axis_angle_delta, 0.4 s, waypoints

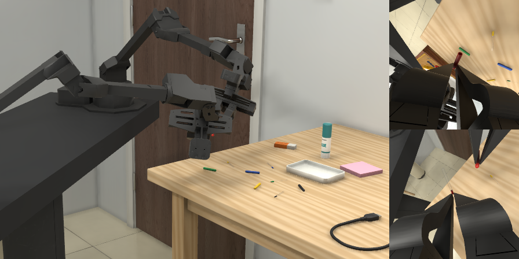R 466 8 83, -30 65 -70, 95 30 -12, 2. L 500 75 93, -24 -61 -76, 96 -5 -26, 5. Camera 861 -1506 548, -24 93 -27, 97 26 1

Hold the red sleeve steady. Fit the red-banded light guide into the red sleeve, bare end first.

right position: -2.9 2.5 1.2; rotation: 0.28 0.76 -0.59 33.6; gripper: 0.0
left position: 0.3 -1.1 1.6; rotation: -0.04 0.57 0.82 18.6; gripper: 0.1
